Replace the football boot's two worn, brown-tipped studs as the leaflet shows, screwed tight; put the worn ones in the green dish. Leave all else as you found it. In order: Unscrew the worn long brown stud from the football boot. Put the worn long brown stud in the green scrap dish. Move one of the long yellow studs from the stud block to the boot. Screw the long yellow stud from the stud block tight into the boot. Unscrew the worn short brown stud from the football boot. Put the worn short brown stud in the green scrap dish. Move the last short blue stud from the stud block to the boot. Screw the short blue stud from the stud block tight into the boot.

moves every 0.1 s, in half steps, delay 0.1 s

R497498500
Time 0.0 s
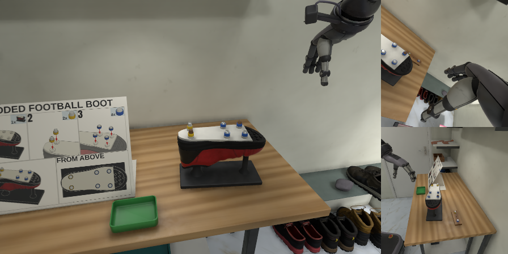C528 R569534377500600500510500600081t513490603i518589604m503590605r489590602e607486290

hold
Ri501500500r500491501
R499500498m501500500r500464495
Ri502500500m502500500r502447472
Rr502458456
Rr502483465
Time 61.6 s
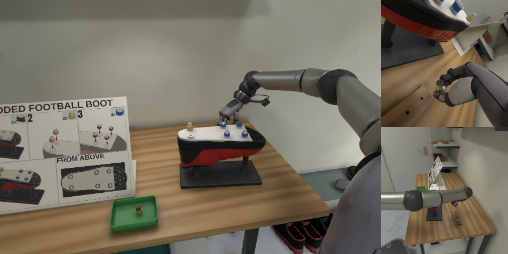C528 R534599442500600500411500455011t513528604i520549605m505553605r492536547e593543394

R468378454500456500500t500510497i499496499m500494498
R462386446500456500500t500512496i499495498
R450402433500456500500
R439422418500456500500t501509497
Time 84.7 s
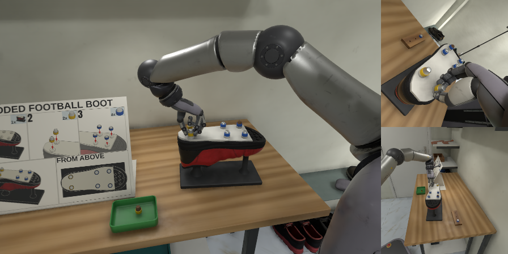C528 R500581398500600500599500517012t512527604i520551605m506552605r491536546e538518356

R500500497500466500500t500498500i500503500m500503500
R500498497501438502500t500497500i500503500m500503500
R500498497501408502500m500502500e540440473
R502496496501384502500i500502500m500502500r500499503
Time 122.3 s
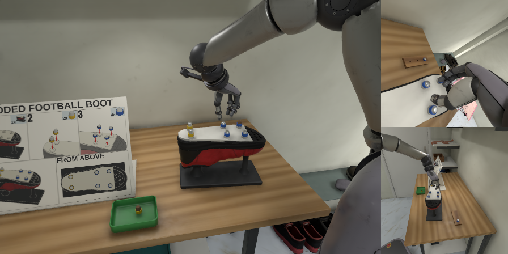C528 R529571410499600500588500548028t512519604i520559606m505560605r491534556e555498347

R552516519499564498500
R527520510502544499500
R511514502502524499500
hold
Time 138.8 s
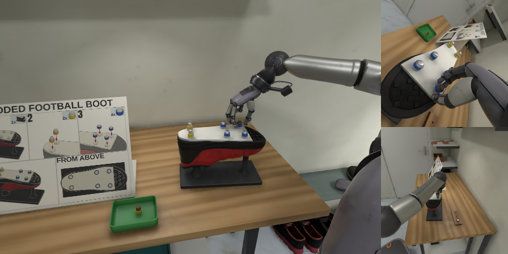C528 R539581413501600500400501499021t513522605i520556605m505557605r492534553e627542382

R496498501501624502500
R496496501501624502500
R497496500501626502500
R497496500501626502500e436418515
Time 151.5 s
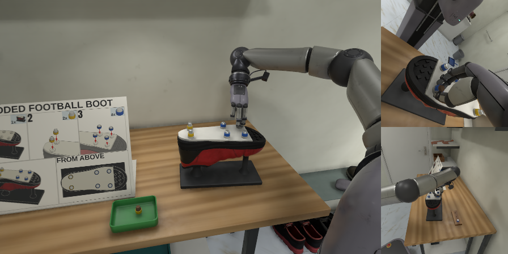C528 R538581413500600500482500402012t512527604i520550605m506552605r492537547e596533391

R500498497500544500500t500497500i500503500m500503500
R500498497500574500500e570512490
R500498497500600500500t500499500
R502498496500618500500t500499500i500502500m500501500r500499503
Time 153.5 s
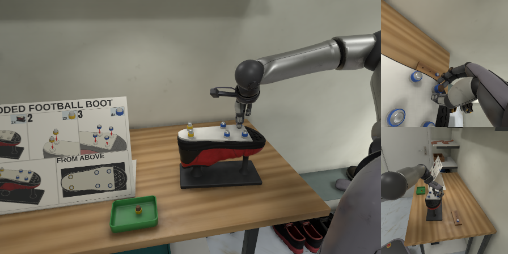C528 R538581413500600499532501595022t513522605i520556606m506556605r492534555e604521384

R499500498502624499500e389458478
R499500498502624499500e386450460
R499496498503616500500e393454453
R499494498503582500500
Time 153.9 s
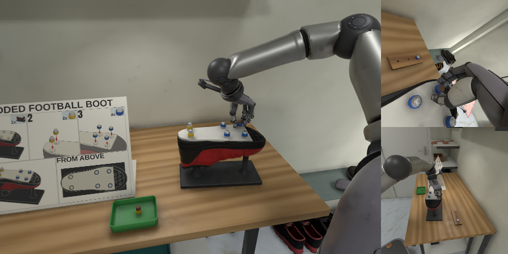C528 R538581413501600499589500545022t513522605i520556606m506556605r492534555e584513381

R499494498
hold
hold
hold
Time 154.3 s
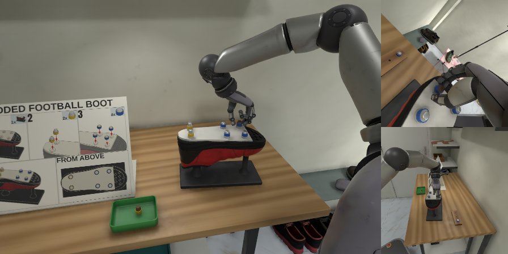C528 R538581414500600500599500511022t513522605i520556606m506556605r492534555e576510377

Rt500505500i500495500m500496500
Rt500506500i500494500m500495500
Rt500506500i500493500m500495500
Rt500502500i500498500m500499500
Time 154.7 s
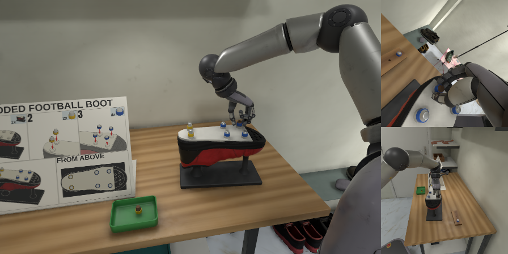C528 R538581414500600500599500511016t513525605i520553606m506553605r492534555e576510377

Rt500506498i499497499m499498499r500500499
Rt501512496i499495498m499495498r500500497
R499500498500498500500t501512496
R500498497500484500500t501509497i499496498r500500498
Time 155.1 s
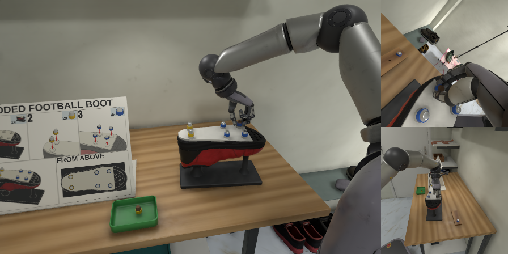C528 R538581414500600500599500511011t513528604i520550605m505552605r492534553e576510377

R500498497500462500500m500496498r500500498
R500498497500428500500r500500498
R499498496500400500500t500508498r500500498
R499498496500382500500e579480489
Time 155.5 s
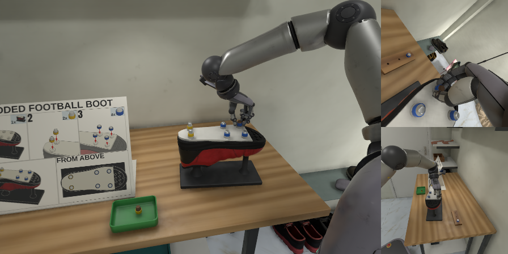C528 R538581414500600500592500539011t513527604i520550605m505551605r492534551e578509376

R499498496500376500500t499510497r500500498
R500498497500376500500t499512496i499495498m500496498e611506502
R502498496500376500500t499513495i499494498m500495498r500501498
R502498496500376500500
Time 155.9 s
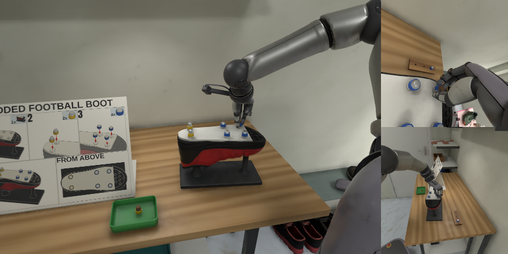C528 R538581413500600500540500592011t513528604i520550605m505551605r492534549e593506374

R502498496500374500500r500501499e636576516
R500498497498374501500t499512496r500501499e642634534
R500498497500374503500e630680541
R502498499500376503500e595686531
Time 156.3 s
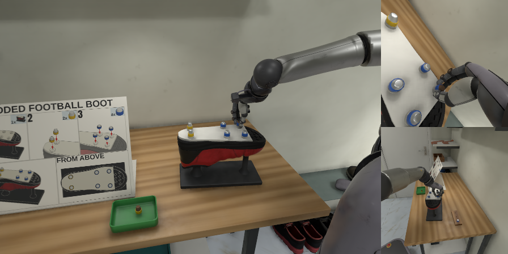C528 R538581413500600499455501589010t513528604i520550605m505552605r492536547e623527379

R502498499501376502500e559652516
R503498500503376500500
R503498500503374500500
R503498500503374500500
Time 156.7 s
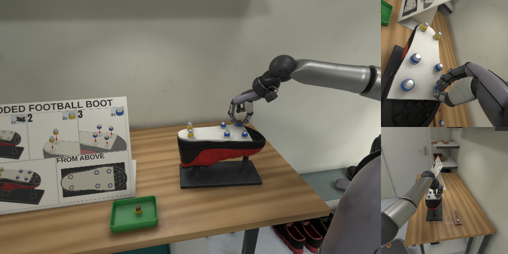C528 R538581413501600499409501542010t513528604i520550605m505552605r492536547e630545381

R501498502500374500500
R501498502500374500500
R498498501500372500500m500493497r500501500
R498498501498372501500
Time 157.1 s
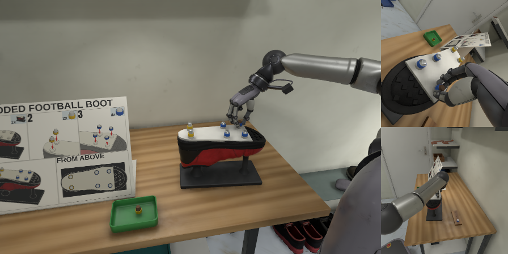C528 R539581413501600500406501466010t513529604i520550605m505552605r492536547e624540384

R498498501498372501500
R497498500500374500500e387482529
R497498500500380500500
R498498497499416498500
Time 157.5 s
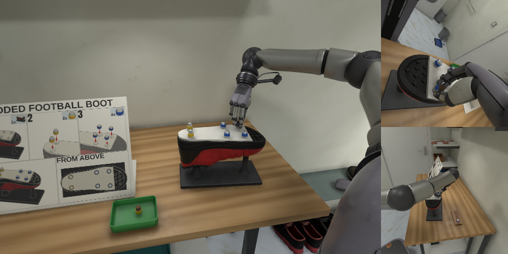C528 R539581413499600500456500410010t513529604i520550605m505552605r492537547e606535390

R498498497
R498498497500486497500
hold
Rt498509497i499495498m500494497
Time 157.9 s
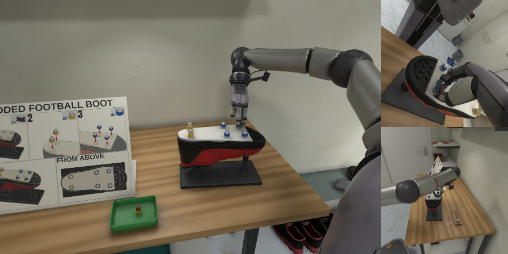C528 R538581414499600499483499402010t513528604i520550605m505552605r492537547e597534391

Rt498505498i500497499m500496498
R499498498502504499500t500502500i500499500m500499500
R499498498502510499500t501500500i500501500m500501500
R500498497502526499500t500499500i500502500m500502500
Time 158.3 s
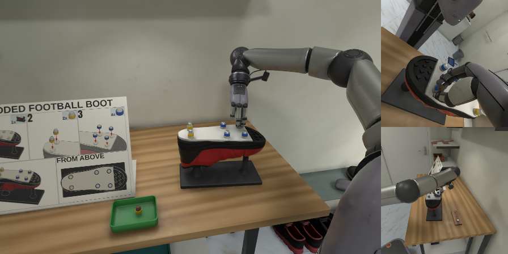C528 R538581413500600500482499402012t513527604i520551605m505552605r492537547e596534391

R500498497500546500500t500497500i500503500m500503500
R500498497500576500500i500503500m500503500
R500498497500600500500m500501500
R502498496500616500500t500498500i500503500m500501500r500499503
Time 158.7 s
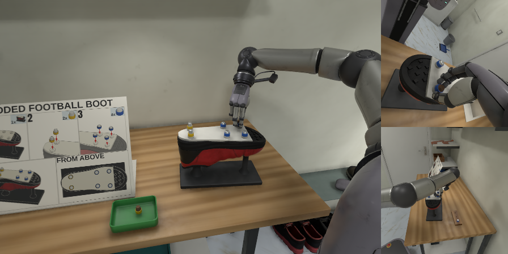C528 R538581414501600500443501418018t513524604i520554605m505556605r492537547e607534390

R501498494501622502500r500498505e606534469
R498498494501624502500r500498506
R496498495500624503500t500499500
R495496496500624503500r500499503
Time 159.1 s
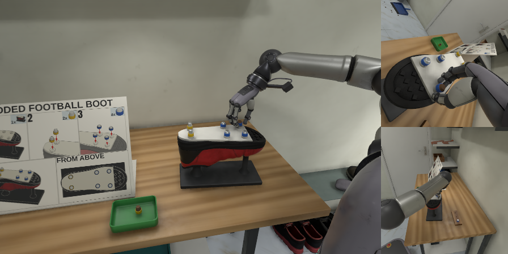C528 R539581413501600501405501470021t513523604i520556605m505556605r492534553e621539385

R495498496498624501500e544548482
R495498496498624501500
R497498500501624502500r500500501
R497496500501626502500
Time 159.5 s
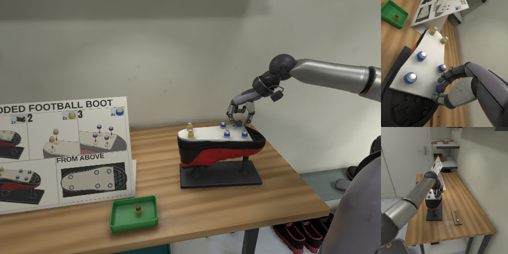C528 R538581413501600499410501544022t513523604i520556605m505556605r492534555e629546382

R497496500501626502500
R496498501501626502500
R497498502503624500500
R496498501503624500500
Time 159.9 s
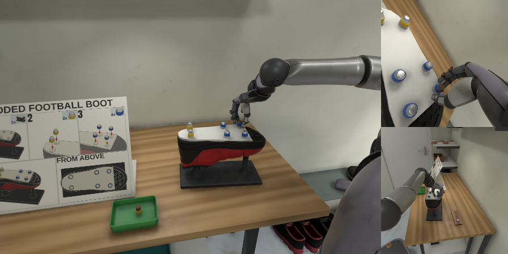C528 R538581413500600499466501594022t513523604i520556605m505556605r492534555e624537383

R497498500503626500500
R497498500502626499500
R497498500500624500500
R497498500500624500500
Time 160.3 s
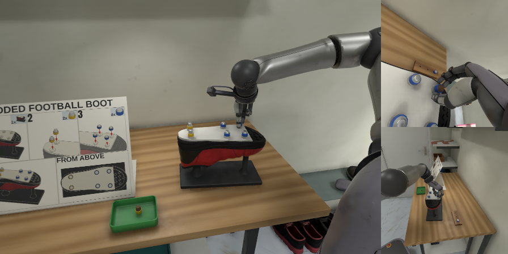C528 R538581413500600499542500591022t513523604i520556605m505556605r492534555e604521384

R499500498500624500500e392458478
R500500497502624499500e386450460
R499496498502616499500e391454451
R497494500503580500500
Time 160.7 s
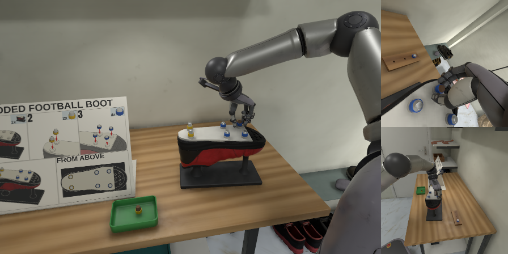C528 R538581413500600499596500528022t513523604i520556605m505556605r492534555e580511379

R497496500501540502500
hold
hold
hold
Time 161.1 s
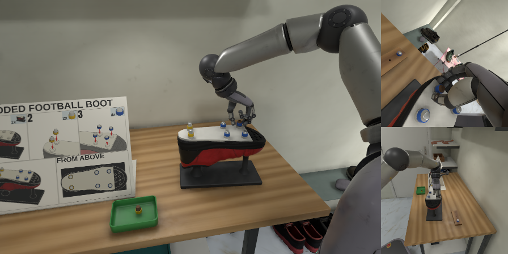C528 R538581414500600500599500511022t513523604i520556605m505556605r492534555e576511377

Rt500503500i500496500m500497500
Rt500504500m500496500
R500498497t500504500i500495500m500496500
Rt500504500i500495500m500496500
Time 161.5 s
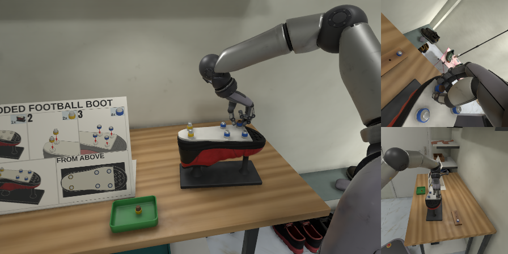C528 R538581414500600500599500511016t513525604i520553605m505553605r492534555e576511377

Rm500501500
Rt500503499i499499499m500498499
Rt501509497i499498498m500496498r500500498
Ri499497499m500495498
R500498497500496500500r500500497
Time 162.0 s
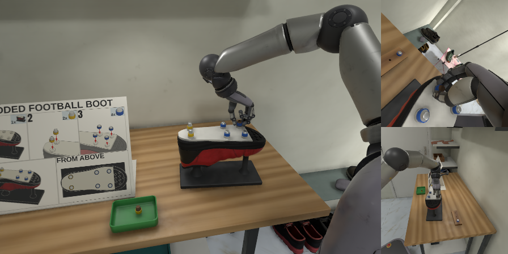C528 R538581414500600500599500511012t513528604i520550605m505552605r492534554e576511377

R500496497500482500500t500508498i499496499
R500496497500462500500r500500498
R499498496502430499500r500500498
R499498496502400499500
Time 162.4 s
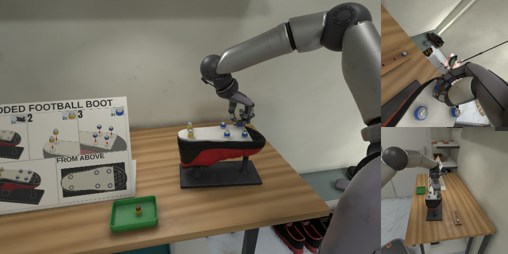C528 R538581414500600500597500526011t513527604i520550605m505552605r492534552e577510377

R499496496500382500500r500500498e577480490
R500496497500376500500t500510497m500495498r500500498
R500498497500376500500t500511496i499496498m500494498r500501498e611506502
R502498496500376500500t500513496i499495499r500501498
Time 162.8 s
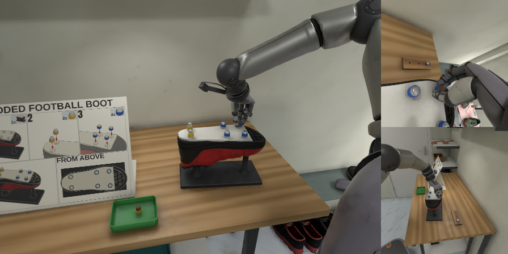C528 R538581413500600500556500583011t513527604i520550605m505552605r492534549e589506374

R502498496500376500500
R502498496500374500500r500501499e638576518
R500498497500374500500t499512496m499494498e643634536
R500498497501374502500e625680541
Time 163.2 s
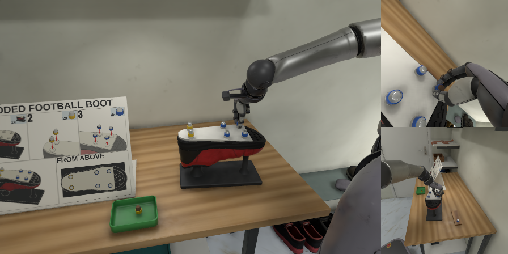C528 R538581413501600499482501598011t514528604i520551606m506552605r492535547e610512375

R500498497500376503500e597686530
R502498499501376502500e556650515
R503498500500374500500
R503498500502374499500
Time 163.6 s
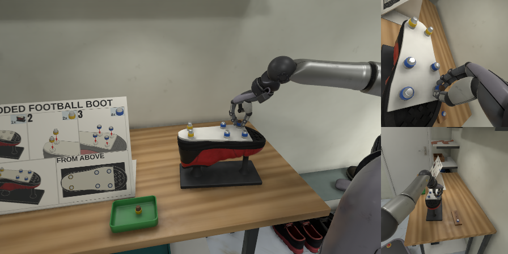C528 R538581413500600499419501558010t513528604i519550605m505552605r492535547e629541381

R501498502501374502500e480492513
R501498502501374502500
R501498502500374503500t498511496i500494498m500493497r500501499
R498498501500374500500
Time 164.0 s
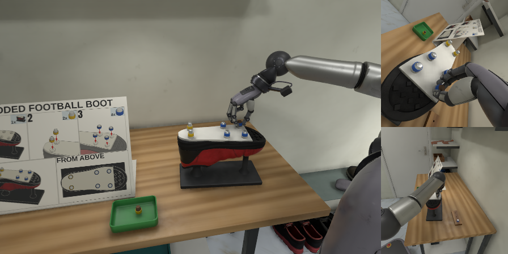C528 R539581413501600500401501485010t514529604i520551606m505552605r492535547e627543383

R498498501500372500500
R497498500500372500500
R497498500500372500500
R496496498499380498500
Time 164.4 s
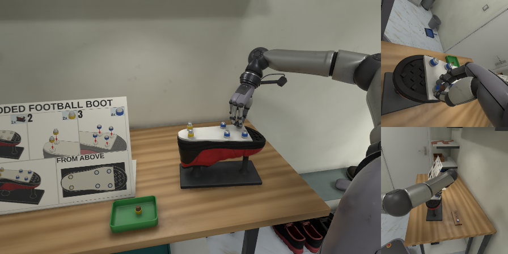C528 R539581413499600500440500420010t512529604i521550605m505553605r492536546e611536389

R496494498499416498500
R498492497
hold
hold
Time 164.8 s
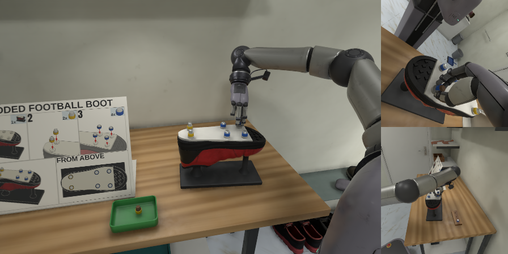C528 R538580414499600499482499402010t511529604i521549605m505553605r492536546e597533391

Rt501510496i498496498m500492496
hold
hold
R496476495502506499500t502511497
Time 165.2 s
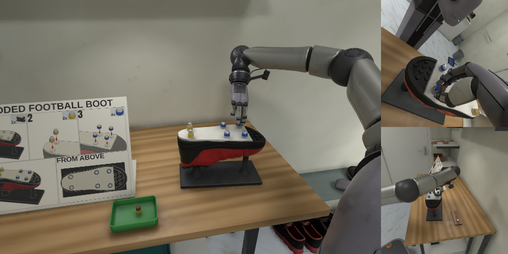C528 R538580413500600500483500402010t511528603i520549605m505552605r492536546e596533391

R487456490502516499500
R463444470500526500500
R435448449500534500500
R414464434500540500500e490480493
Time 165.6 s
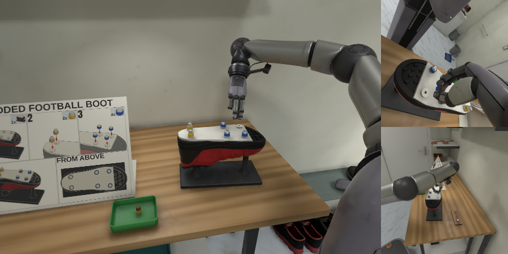C528 R533572409500600500469500405010t512528604i519549605m505552605r492536546e596529390

R404480427500542500500
R401490424498542501500
R400496422498542501500
R400500422501542502500
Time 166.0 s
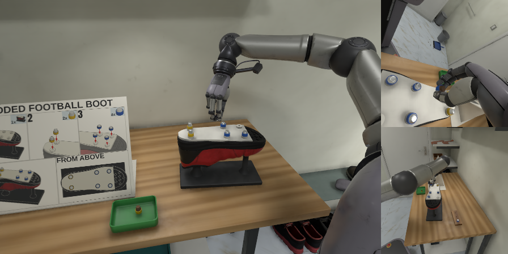C528 R515569397501600500446500416010t512528604i519549605m505552605r492536546e592526388

R400502422501542502500
R401510424501542502500
R402522425498542501500
R406536428498542501500
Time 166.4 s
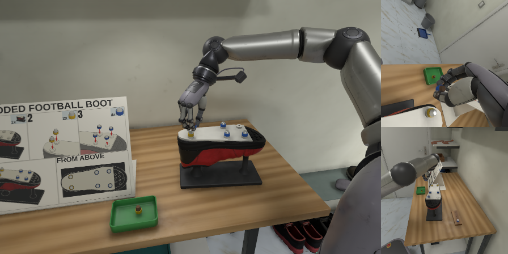C528 R500570385501600500428501430010t512528604i519549605m505552605r492536546e587521386

R409550431500542503500
R417564435501542502500
R420574440501540502500
R424582442501540502500
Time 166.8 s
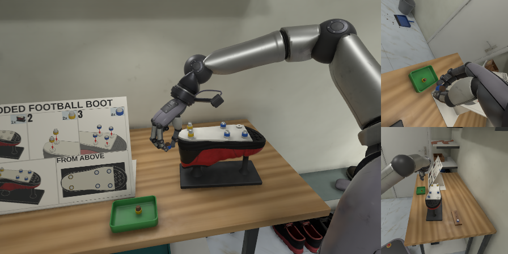C528 R484580374501600500413500451010t512528604i519549605m505552605r492536546e576517382

R425586443501542502500
R428588444501542502500t502512496i500497499
R431588447501542502500
R439586451501538502500
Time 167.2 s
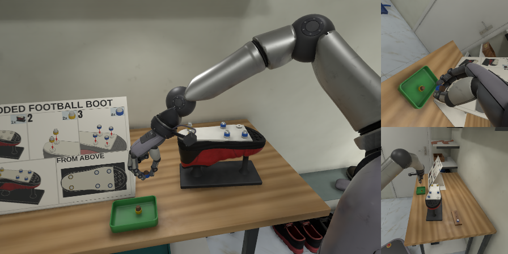C528 R469597363501600499403500477010t513528604i520549605m505552605r492536546e555514370

R447582459501534502500
R464568472501528502500
R481552484501520502500
R492528493501512502500
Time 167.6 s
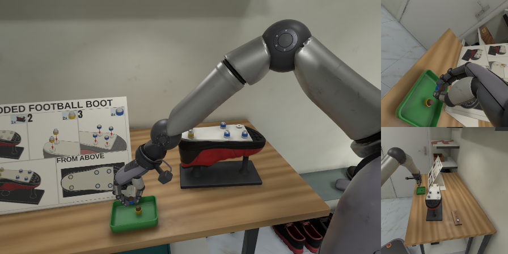C528 R462608357500600500400500494010t513528604i520549605m505552605r492536546e543516361

R499512498
hold
hold
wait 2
R500512497
